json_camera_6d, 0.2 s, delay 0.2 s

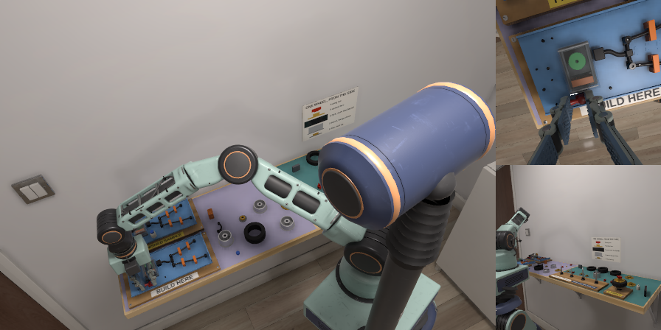R -303 350 1065, 11 71 70, 91 -35 21, 22. Base. Camera 1005, -11 -71 -70
{"arm": {"position": [-0.303, 0.350, 1.065], "rotation": [-0.388, -0.615, 0.687, 0.915, -0.348, 0.205], "gripper": 0.022}, "base": [0.000, 0.000, 0.000]}

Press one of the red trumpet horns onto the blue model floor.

{"arm": {"position": [-0.304, 0.350, 1.066], "rotation": [-0.389, -0.614, 0.687, 0.914, -0.350, 0.205], "gripper": 0.037}, "base": [0.000, 0.000, 0.000]}
